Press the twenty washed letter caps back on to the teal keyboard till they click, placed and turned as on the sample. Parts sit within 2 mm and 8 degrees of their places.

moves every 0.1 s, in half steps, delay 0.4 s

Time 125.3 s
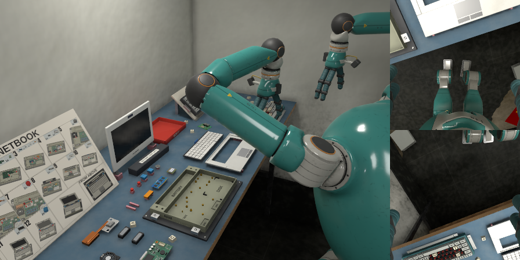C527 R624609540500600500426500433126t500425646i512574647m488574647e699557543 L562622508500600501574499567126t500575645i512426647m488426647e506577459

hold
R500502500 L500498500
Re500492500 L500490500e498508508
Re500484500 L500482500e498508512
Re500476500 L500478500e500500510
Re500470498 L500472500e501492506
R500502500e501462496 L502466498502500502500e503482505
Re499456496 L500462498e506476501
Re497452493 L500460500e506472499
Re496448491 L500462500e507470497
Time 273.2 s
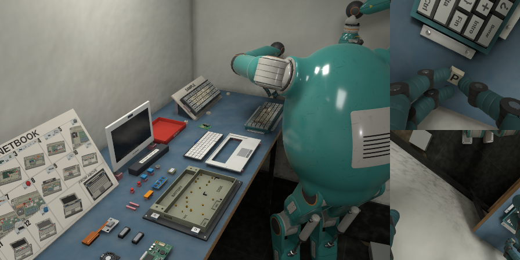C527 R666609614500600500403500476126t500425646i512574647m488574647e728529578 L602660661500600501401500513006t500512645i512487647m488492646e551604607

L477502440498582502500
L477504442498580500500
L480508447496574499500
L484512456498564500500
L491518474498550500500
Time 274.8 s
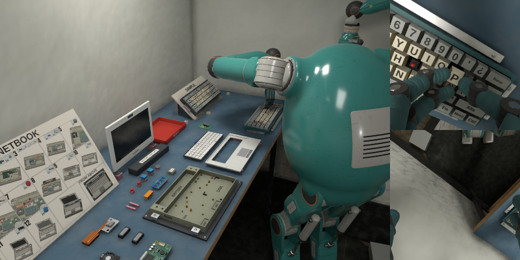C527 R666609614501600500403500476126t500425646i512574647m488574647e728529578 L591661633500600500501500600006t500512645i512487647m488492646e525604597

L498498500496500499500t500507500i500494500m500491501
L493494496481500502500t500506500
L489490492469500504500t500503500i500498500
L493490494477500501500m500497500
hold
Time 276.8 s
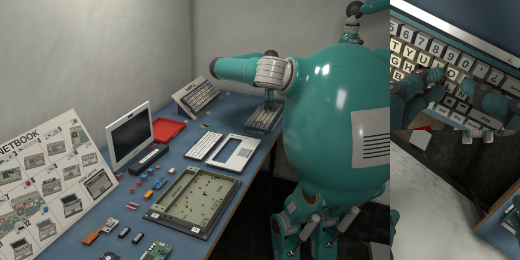C527 R666609614501600500403500476126t500425646i512574647m488574647e727528578 L590664630499599486508514599018t500515642i512480647m488481647e527605597

L489490504494490499500t500512506
L470478537497472495500t500512505
L453468572500452490500t500507502
L440474594502436488500t500499499
L436486605504426489500t500494497
L433494609508424489500
L433496609512424490500
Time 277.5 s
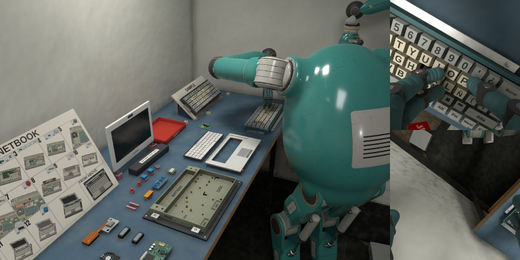C527 R666609614501600500403500476126t500425646i512574647m488574647e728529578 L585660635504599485493516599029t500526648i512480647m488481647e524603596

L433498609514424491500t500498499
L433502609514426493500
L435506609515424495500
L438508606517426497500
L447512591515436499500
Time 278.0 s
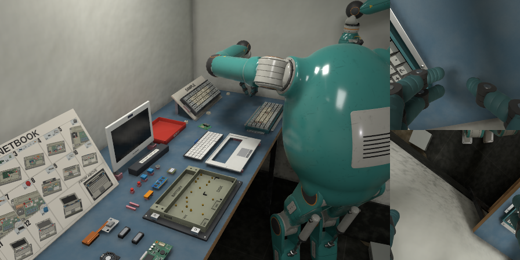C527 R666609614500600500403500476126t500425646i512574647m488574647e728529578 L568657665522598500433515573024t500522646i512480647m488481647e525602597

L458518577512444500500
L473526554510454502500
L488532528509464504500
L496528511505478503500
hold
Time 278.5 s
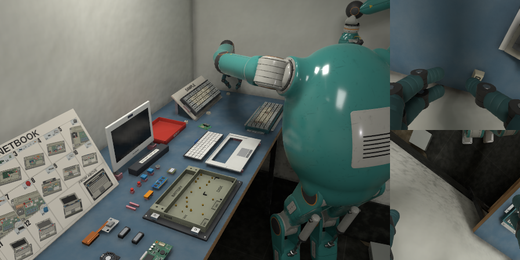C527 R666609614501600500403501476126t500425646i512574647m488574647e728529578 L552659690519595523404514523024t500521645i512480647m488481647e535600602

L502502502502498500500
hold
hold
L500504500i500502500m500501500
L498518500t500495500i500506500m500505500
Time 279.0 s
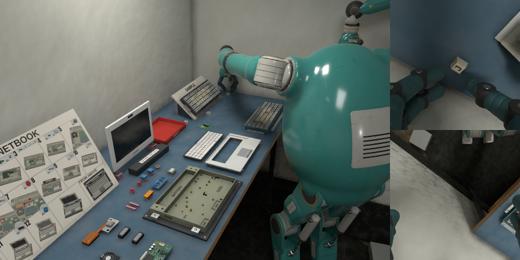C527 R666609614501600500403501476126t500425646i512574647m488574647e728529578 L548665698510594532401512496024t500521645i512480647m488481647e542602605

L498532502
L498532502i500506499m500505500
L500520502t500495500i500506499m500505500
L500510500i500506500m500505500
L500508500t500496500m500505500
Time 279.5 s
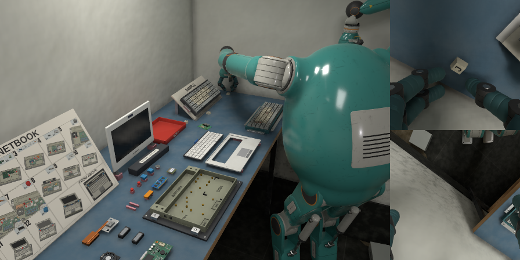C527 R666609614501600500403500476126t500425646i512574647m488574647e728529578 L548668698510594533401512496019t500518645i512483647m488483647e543604605

Lt500501500i500499500m500505500
Lt500501500i500499500m500505500
Lt500499500i500501500m500503500
Lt500497500i500503500m500501499
L498506500
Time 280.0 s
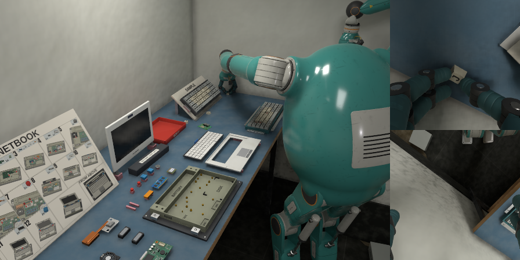C527 R666609613500600500403500476126t500425646i512574647m488574647e728528578 L548670699511594533401513496008t500514646i512488647m488490647e546604606

L498494500500504502500
L501480496500512500500t500498499i500504499
L507460485500532500500
L515450468498552500500
L523458448498568500500
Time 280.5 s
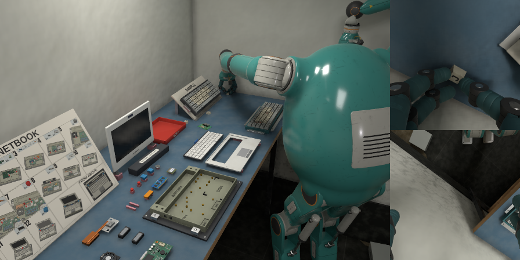C527 R666609614501600500403501476126t500425646i512574647m488574647e728529578 L548670698510594533401512497005t500513646i512487647m488493646e546604606

L532474433500578500500
L537484428498582498500
L537488426498584498500
L540492424498584500500
L540496424498582500500
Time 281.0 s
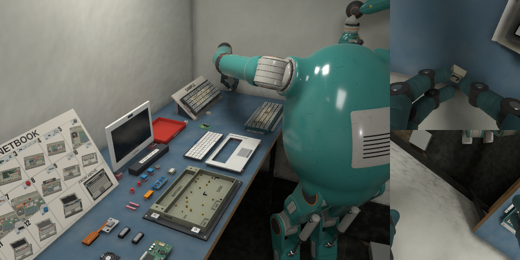C527 R666609614500600500403500476126t500425646i512574647m488574647e728529578 L553660688525594524412511546006t500513646i512488647m488493646e529602599

L540496424498582500500
L540498424498582500500
L541498427498582500500
L539500426498582500500
L542500425498582500500
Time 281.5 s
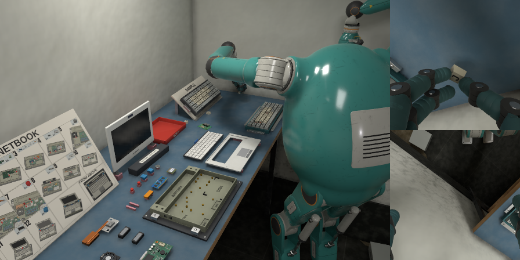C527 R666609614500600500403500476126t500425646i512574647m488574647e728529578 L564657666534594499471512595006t500513646i512488647m488493646e522603595

L542500425498582500500
L542500425498584500500
L542502425498582500500
L544502425498582500500e514488511
L541504427498580500500e515472515
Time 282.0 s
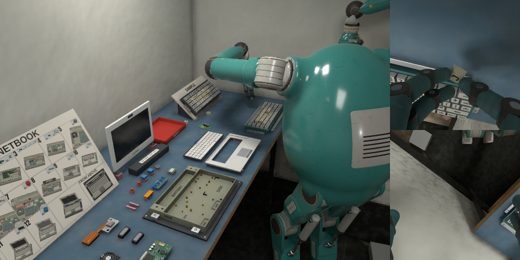C527 R666609614501600500403500476126t500425646i512574647m488574647e728529578 L574657647525594477539512591006t500513646i512488647m488493646e522604595

L536506432498574500500e517470516
L530508441498564500500
L522512462498550500500
L512516480498534500500e514496509
L506510491498518500500e507492506
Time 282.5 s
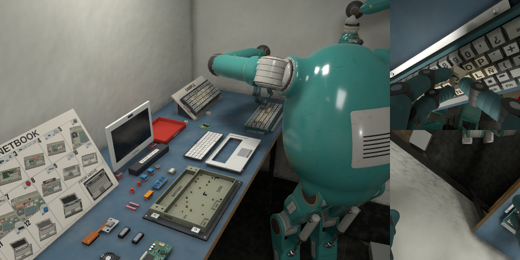C527 R666609614501600500403500476126t500425646i512574647m488574647e728528578 L585658626501594466592512537006t500513646i512488647m488493646e525601597

Le502496502
L500500500
hold
L500502502500500500500
L500508502500506500500t500499500i500501500
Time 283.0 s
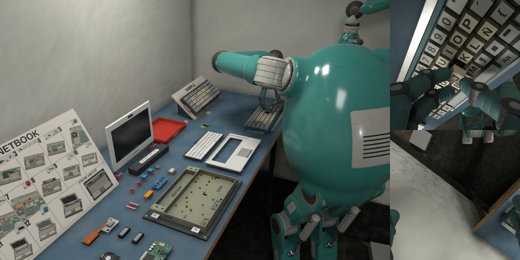C527 R666609614501600500403501476126t500425646i512574647m488574647e728529578 L588660618489594467599512503006t500513646i512488647m488493646e530599600

L498516500500514500500t500501500i500499500m500499500
L498512500t500502500i500498500m500497500
L498506500t500504500i500496500m500496500
L500500500t500505500i500495500m500495500
L500498502500502502500t500506500i500494500m500490501
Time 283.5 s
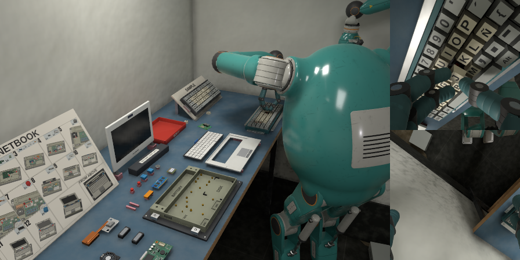C527 R666609614501600500403500476126t500425646i512574647m488574647e728529578 L588662618488594468599512499006t500513646i512487647m488493646e530599600

L496494507501506516500t500504500e529468518
L493492513500510531500e553446529
L496492509500508522500m500497500e543462521
L498496502500502508500i500500499
L498500500
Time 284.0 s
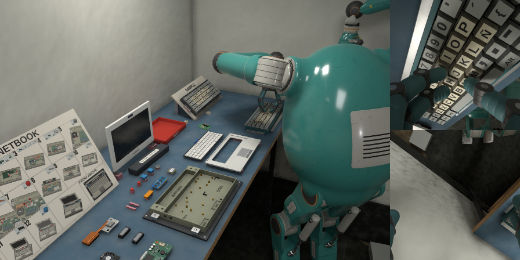C527 R666609614501600500403501476126t500425646i512574647m488574647e728529578 L587662619482593468598518494021t500520646i512481647m488484647e533597602

L498500500500500500500
L498500500
L488502500
L480504500
L484508499
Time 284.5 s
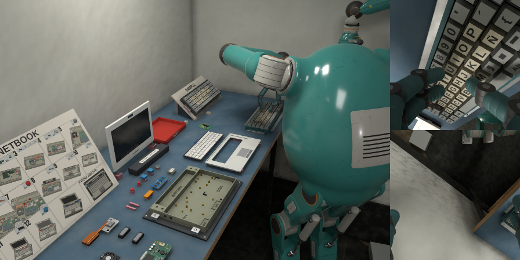C527 R666609614501600500403501476126t500425646i512574647m488574647e728529578 L586661620471591469596528491023t500521646i512480646m488481647e538592605

L494512499
L500524500
L502536500
L500532498t500506502
Lt500511505
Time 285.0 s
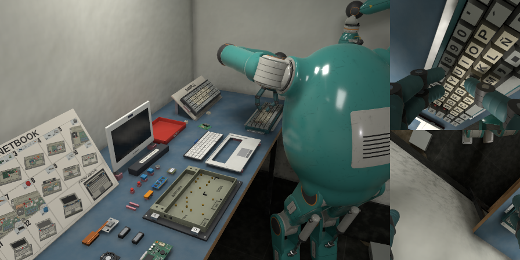C527 R666609614501600500403500476126t500425646i512574647m488574647e728529578 L584662620471591469596527491021t500519645i512480646m488481647e535592604

Lt500515506i500500501
Lt500517507
L494518501t500520508
L490502500498504502500t500522508i500500502
L481484502498510502500t500524508e494470499
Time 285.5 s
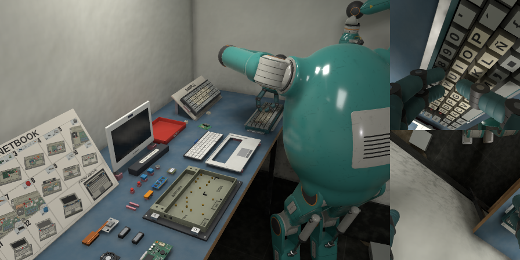C527 R666609613500600500403500476126t500425646i512574647m488574647e728528578 L585664620471591470596527491013t500510641i512480646m488481647e536594604

L458476506498530502500t500522506i500500501e483450494
L433472509498550502500t500517503i500500499e468454485
L412478513497564504500t500502500e454464476
L401486517497574505500t500489498
L397494516494578507500t500486497
L394496517496578507500
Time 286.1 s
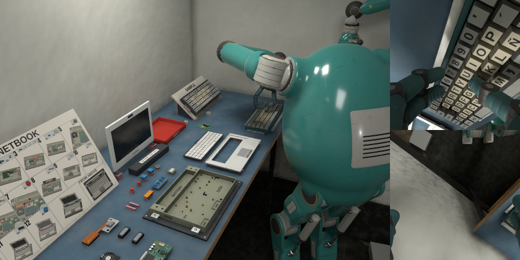C527 R666609614501600500403500476126t500425646i512574647m488574647e728529578 L577660622466590474593528475035t500533649i512480648m488481647e532586602

L394500517499578506500
L395502515499578506500t500498499
L393506513499578506500
L393508513501578506500
L405514513501570504500
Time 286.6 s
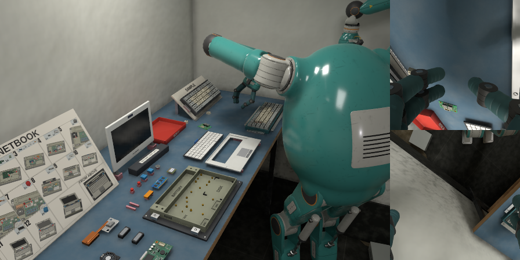C527 R666609614500600500403500476126t500425646i512574647m488574647e728529578 L549657627452587503553531421025t500522646i512480646m488481647e514578590

L420520512501562504500
L447528508502550502500
L475532503502536502500
L491522502502518502500
hold
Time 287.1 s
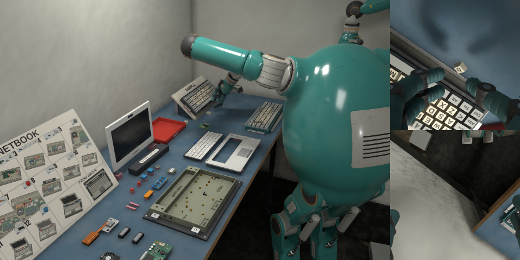C527 R666609614500600500403500476126t500425646i512574647m488574647e728529578 L522659632461585536488534407023t500521645i512480646m488481647e495575564

hold
Lm500499501
L500508502m500498501
L506514520496498497500
L513520535m500498502
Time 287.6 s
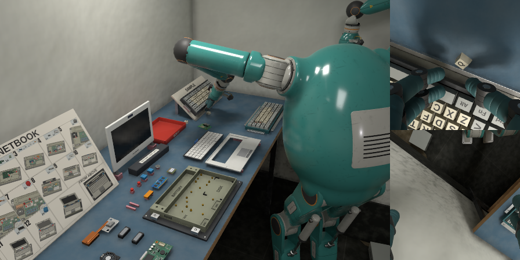C527 R666609614500600500403500476126t500425646i512574647m488574647e728529578 L517664633468583545466535413023t500521645i512480646m488481646e492576559

L509522528
L499520514m500493504
L497510504
L496512501t500501501m500492503
L500512500m500492503
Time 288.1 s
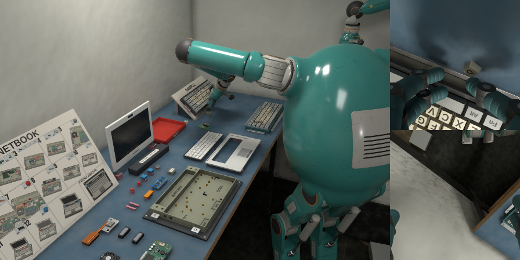C527 R666609614501600500403500476126t500425646i512574647m488574647e728529578 L520667638469584544466534412021t500520645i512480646m488483646e494578564

L509512498t500502501m500491503
L517510495t500503501m500491503
L524508493t500505502
L524508493t500507502m500502499
L518506493t500507503m500505498
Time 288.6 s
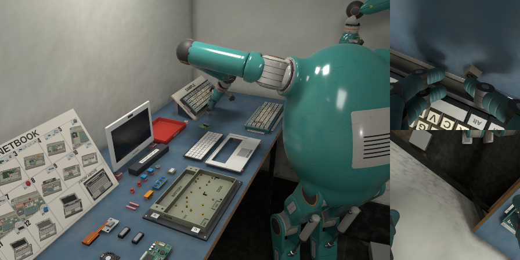C527 R666609613500600500403500476126t500425646i512574647m488574647e728529578 L520667638469584545466534412020t500518645i512480646m488482647e494579565

L509502496t500508503
L503496496496498497500t500509503
L499496494489500494500
L493498493478504487500t500507502
L488500489465508483500
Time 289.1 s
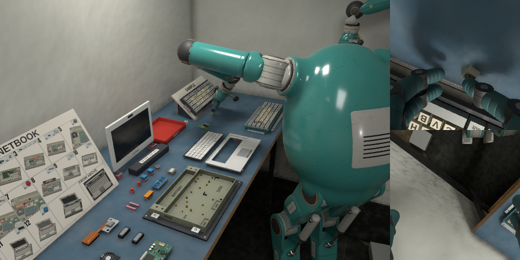C527 R666609614501600500403500476126t500425646i512574647m488574647e728529578 L525667637469584544466534412021t500518645i512480646m488479647e495579567

L488500489457512479500
L491500492461512482500t500501500
L495498495472508486500t500496499
L499498496485504493500t500495498
hold
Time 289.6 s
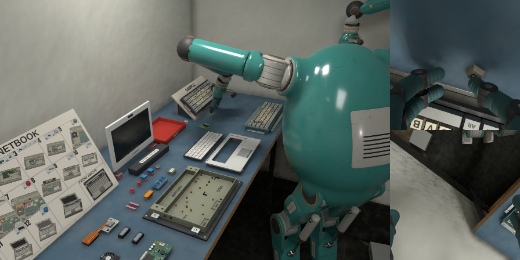C527 R666609614501600500403500476126t500425646i512574647m488574647e728529578 L523667634481595523464515408029t500526647i512480646m488480647e495575566

hold
hold
L488502487500504500500
L480502478500506500500
L485502483500504500500
L495500493
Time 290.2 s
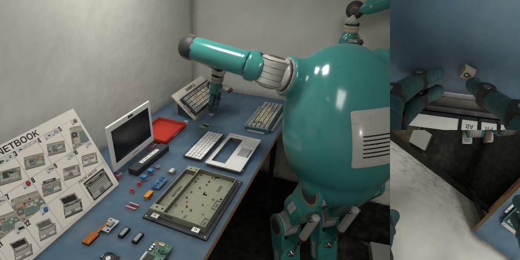C527 R666609614501600500403500476126t500425646i512574647m488574647e728529578 L522666633488599511461506408024t500521645i512480646m488480647e496575567

hold
hold
L500512502500502500500t500496500i500504500m500505500
L500522502502502500500t500495500i500505500m500506500
L500522500m500506500
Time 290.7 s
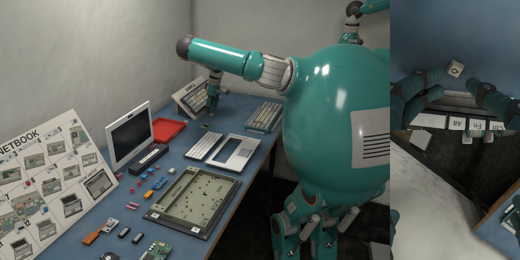C527 R666609614501600500403500476126t500425646i512574647m488574647e728529578 L520666629488599512458506409024t500521645i512480646m488480647e494575563

L502516500t500495500i500505500m500506500e504502509
L502510500t500495500i500505500m500506500
Li500505500m500506500
Lt500495500i500505500m500506500
Lt500499500i500501500m500506500
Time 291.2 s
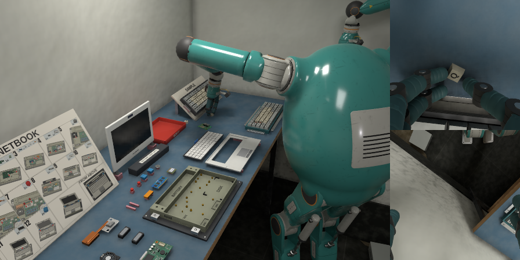C527 R666609614501600500403500476126t500425646i512574647m488574647e728529578 L520670630488599512458506410014t500517645i512485646m488485647e495576565

Lt500497499i500502499m500502499
hold
L498504498t500496499i500504499m500501499
L500488498500496502500
L505468497500488502500
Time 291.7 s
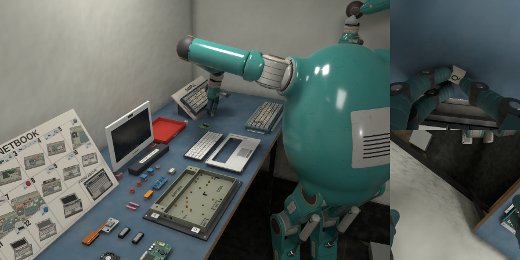C527 R666609614500600500403500476126t500425646i512574647m488574647e728529578 L520670630488598513458507410006t500514646i512487647m488493647e495576565

L523450486500468500500
L542448472500446500500
L561460459500428500500
L575476450500416500500e516484524
L583486445500412500500e523488535
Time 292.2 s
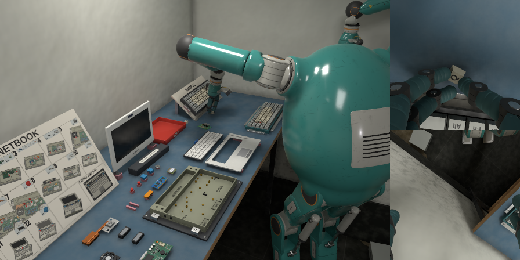C527 R666609614501600500403501476126t500425646i512574647m488574647e728529578 L521666629487598512464506407004t500512646i512487647m488495646e495574564

L583492443500410500500e521494535
L581496443500412500500e525500538
L581500443500412500500e525502538
L583500445500410500500e527504538
L581502445500412500500e522506533
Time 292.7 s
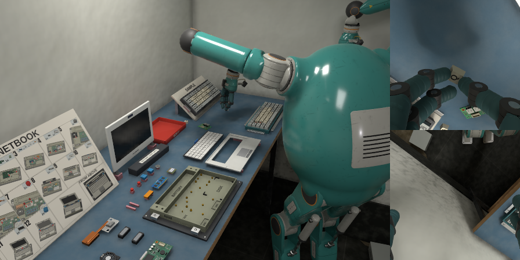C527 R666609614501600500403500476126t500425646i512574647m488574647e728529578 L542657614483598499543506410004t500512646i512487647m488495646e499569570

L572506449500420500500e524506531
L562510455500428500500
L543516470500444500500
L526520483500460500500
L510514492500480500500
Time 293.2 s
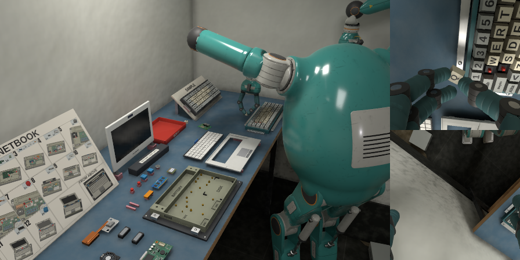C527 R666609614501600500403501476126t500425646i512574647m488574647e727528578 L563658598489598486595506469004t500512646i512487647m488495646e506570580

L502504498500494498500
hold
L500500500
L500502500t500498499i500503499
L500508502500506500500t500499500i500501500
